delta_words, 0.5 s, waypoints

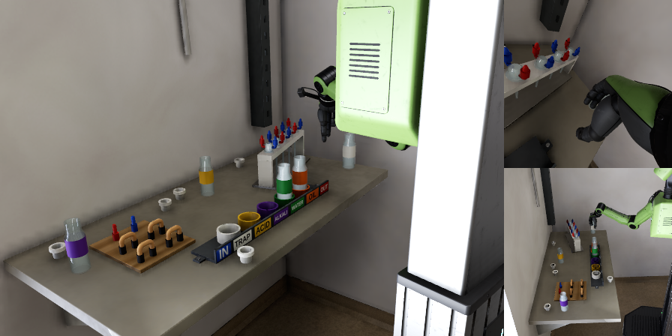R 223 397 1430, -1 100 0, 23 0 97, 49, tips 15 15 124, 24 79 125, 6 79 125, -10 40 66. Base. Camera 1344, -1 33 94, 100 4 0

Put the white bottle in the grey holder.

R right 110 down 9 away 139 cw 8 open 1t500500500i500500500m500500500r500500500 B500500500
